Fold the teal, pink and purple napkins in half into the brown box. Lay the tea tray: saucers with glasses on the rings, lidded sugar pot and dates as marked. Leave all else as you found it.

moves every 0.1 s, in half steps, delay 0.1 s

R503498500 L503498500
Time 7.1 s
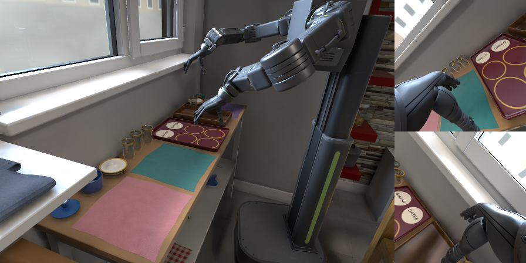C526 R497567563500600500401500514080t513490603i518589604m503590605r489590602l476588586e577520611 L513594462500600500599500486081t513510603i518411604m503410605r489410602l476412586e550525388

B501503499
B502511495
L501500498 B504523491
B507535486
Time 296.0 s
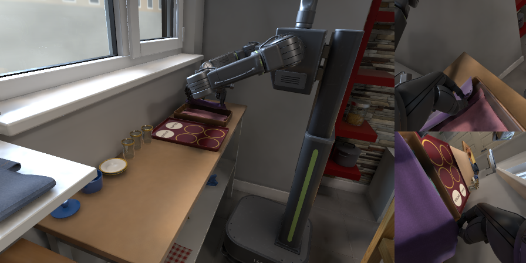C526 R490610576461591512466498406000t509544600i519539602m505538553r491536547l482535542e579545615 L535610560500600501466501406000t514467603i515455603m505462553r492464547l481465543e505559467

R489520466492500504500 L486522466497500500500
R487520467492500504500 L487522467496500502500
R490522467492500504500 L487524467493500502500
R490524467492500504500 L488524470492500504500
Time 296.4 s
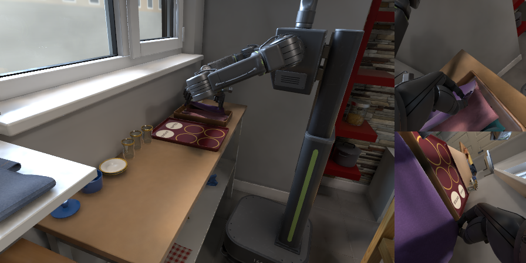C526 R488613571460591508466493406000t509544600i519539602m505538553r491536547l482535542e577549612 L533613555500600499466499406000t514467603i515455603m505462553r492464547l481465543e505560462

R492526471492500504500 L489526471490500503500
R492526471492500504500 L489528471489502504500
R492526471492500504500 L492528471488502503500
R492526471492500504500e490528474 L491526473488500506500
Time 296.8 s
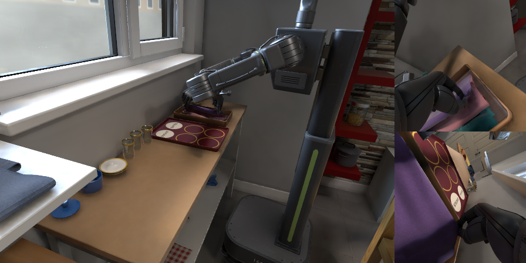C526 R486617567458591504466488407000t509544600i519539602m505538553r491536547l482535542e576554609 L531617550498600494465494406000t514467603i515455603m505462553r492464547l481465543e505560460

R491524473492500504500 L492524474489500504500
R493520477 L493522477489500504500
R495516481495500504500 L495518481
R497510485496500502500 L495512486493500502500
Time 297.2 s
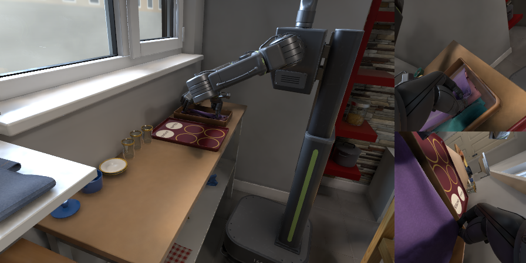C526 R485622562457590500466484407000t509544600i519539602m505538553r491536547l482535542e575557605 L529622546496599488465487407000t514467603i515455603m505462553r492464547l481465543e505560459

R499506492
R501502496 L501502496
hold
hold
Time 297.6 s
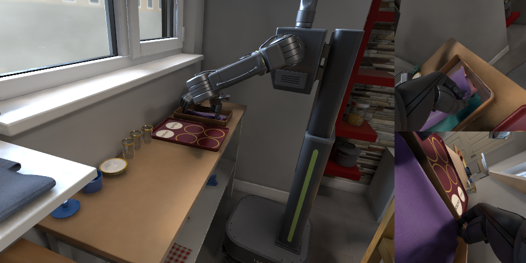C526 R484623561456590499467482407000t509544600i519539602m505538553r491536547l482535542e575559604 L529622545495599486466485407000t514467603i515455603m505462553r492464547l481465543e505560459

hold
hold
hold
L502500501
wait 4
R501500498 L501500498
R501502496 L501502496
R501506496i497493497 L501506496
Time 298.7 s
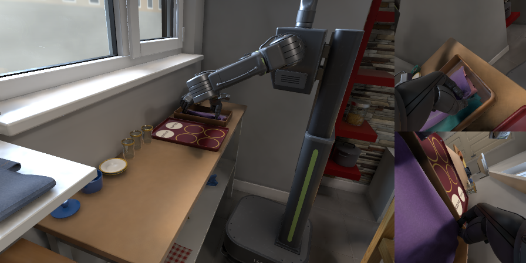C526 R484623561456590499467482407000t509544600i519539602m505538553r491536547l482535542e575559604 L529623545495599486466485407000t514467603i515455603m505462553r492464547l481465543e505560459

R501506496t505503499i497494497 L501506496
R501504496 L501504496
Rt508500501i501496499m500500502r500500501l500500501 Lt501486495i501511496
Rt507492503i499504501m500499506r500497503l501499503 Lt501487495i501510496
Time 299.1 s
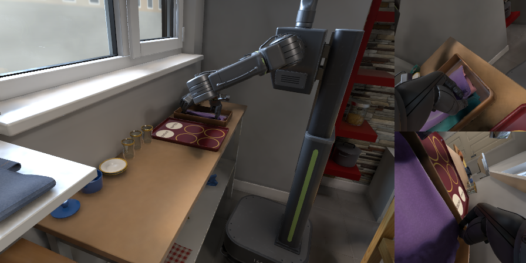C526 R484624561456590499467482407000t506543600i515540603m505538553r491536547l482535543e575560603 L529624544495599486466485407000t514467604i515455604m505462553r492464547l481465543e505560459

Rt507486504i499510502r500498507l501498506 Lt500491497i500507498m500500502r500500501l500500501
Rt507485505i498512503l500499504 Lt499499499i498500500m500501506r500503503l501502504
Rt505490503m500500502r500500504 Lt499505500i498495501r500501504
Rt501496501i499503501m500500502l500500501 Lt499506501i498494502r500501504l500501503
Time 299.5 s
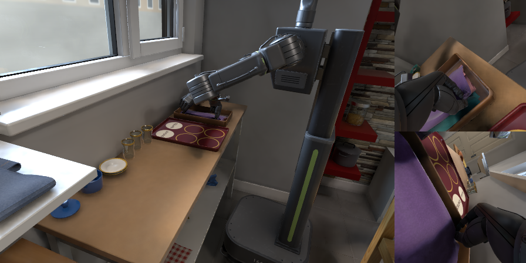C526 R484624561456590499467482407001t512530604i513550605m505537559r492534554l482533548e575560603 L529624544495599486466485407000t513467604i514455604m505463557r492466549l482466545e505560459

Rt500499500m500500502r500500501l500500501 Li499495501m500500502
Rt500498500i500502500m500500502r500500501l500500501 Lt500504501i499496501m500500502r500500502l500500501
Rl500500501 Li500498500r500500502l500500501
Rm500500501 Lm500500502l500500501
